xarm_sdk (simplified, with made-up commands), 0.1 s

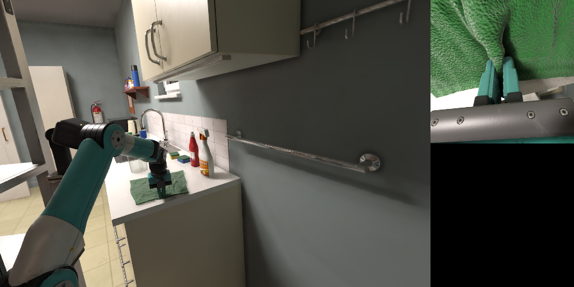R 380 432 928, -3 14 -99, 97 24 0, 7. Camera 569 -452 1345, 8 97 -23, 99 -10 -7
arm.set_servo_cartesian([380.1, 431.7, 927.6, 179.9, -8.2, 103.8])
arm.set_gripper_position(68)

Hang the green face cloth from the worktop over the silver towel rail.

arm.set_servo_cartesian([380.2, 431.7, 937.5, 180.0, -8.2, 103.8])
arm.set_gripper_position(44)
